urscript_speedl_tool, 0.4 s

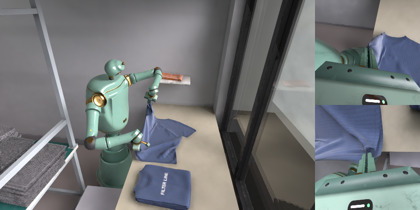R -142 965 1110, -1 90 43, -13 43 -89, 4. L -77 807 1580, -22 83 51, 94 32 -12, 4. Base. Camera 1877, 0 47 88, 100 -1 0

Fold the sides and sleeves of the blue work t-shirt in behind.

speedl(in_tool([-0.025, 0.009, 0.009, 0.00, 0.00, 0.00]), a=5) # right
rq_move(241) # right
speedl(in_tool([-0.020, -0.058, 0.057, 0.17, 0.01, 0.10]), a=5) # left
rq_move(242) # left
set_base([0.000, 0.000, 0.000])
